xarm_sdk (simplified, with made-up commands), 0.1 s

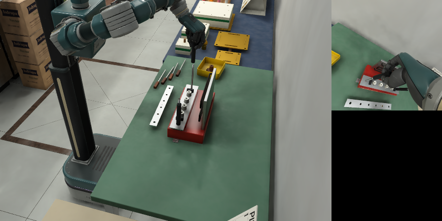R 542 30 290, 0 -2 -100, 98 -19 1, 7, tips 16 32 124, 23 52 125, 6 57 125, -10 43 56, -22 41 51. Base. Camera 733 -1131 918, -20 74 -65, 96 27 1
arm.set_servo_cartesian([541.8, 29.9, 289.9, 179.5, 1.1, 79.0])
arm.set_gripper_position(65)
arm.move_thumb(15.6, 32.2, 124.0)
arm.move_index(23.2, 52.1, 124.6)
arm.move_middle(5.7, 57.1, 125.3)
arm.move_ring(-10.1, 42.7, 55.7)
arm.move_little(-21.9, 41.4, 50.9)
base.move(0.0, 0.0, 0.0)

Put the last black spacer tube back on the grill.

arm.set_servo_cartesian([544.8, 30.0, 282.4, 179.3, 3.2, 79.3])
arm.set_gripper_position(0)
arm.move_thumb(14.8, 45.2, 120.0)
arm.move_index(22.1, 48.1, 123.1)
arm.move_middle(5.5, 49.1, 121.4)
arm.move_ring(-10.6, 42.3, 56.0)
arm.move_little(-21.5, 41.3, 51.2)
base.move(0.1, 0.0, 0.0)
